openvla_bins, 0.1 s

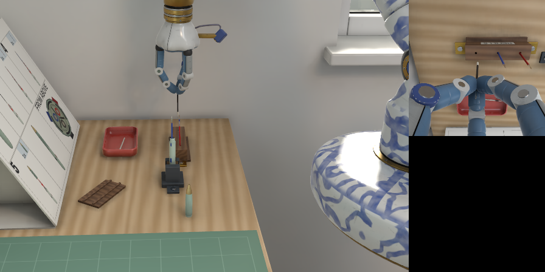R -58 -107 1331, -2 90 44, -43 38 -82, 0, tips 0 -8 146, 6 3 146, -7 4 146. Camera 616, 2 -90 -43

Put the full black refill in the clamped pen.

129 127 112 128 128 128 1 128 128 128 128 128 128 128 128 128
